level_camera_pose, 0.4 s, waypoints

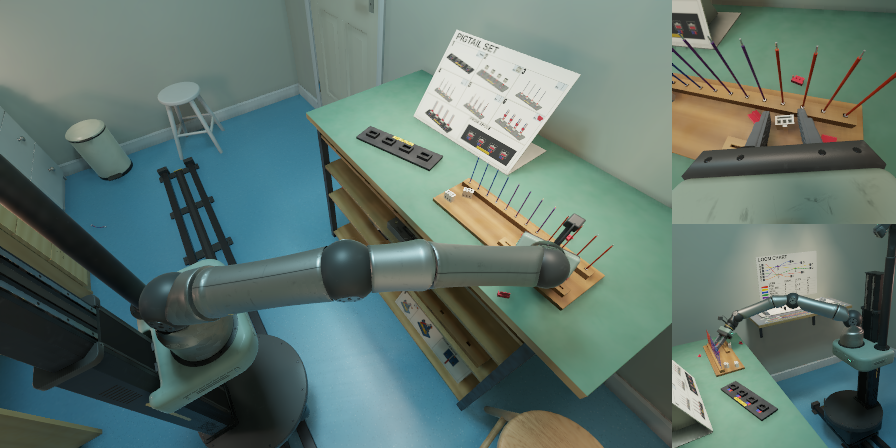R 453 653 437, 52 61 60, 75 0 -66, 38. Base. Camera 697, -6 77 64, 100 8 0
R613663359552561560575500434038 B500500500

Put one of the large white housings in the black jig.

R614664360552561560575500434038
